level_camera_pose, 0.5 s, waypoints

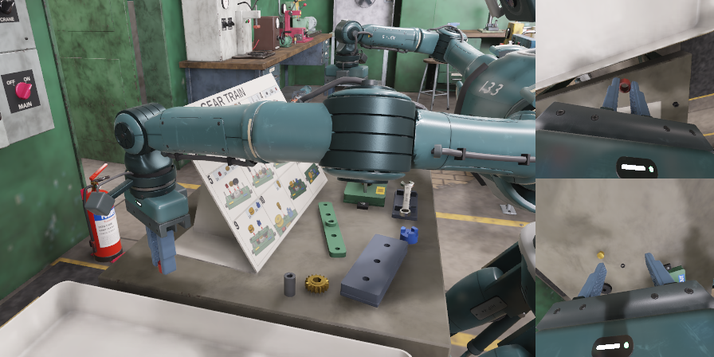R 216 287 1182, 0 100 0, 89 0 -45, 68. L -167 359 535, 0 100 0, -66 0 75, 19. Base. Camera 1274, -1 39 92, 100 2 0
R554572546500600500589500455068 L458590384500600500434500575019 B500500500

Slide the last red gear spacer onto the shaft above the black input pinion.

L464587370500600500465500594000
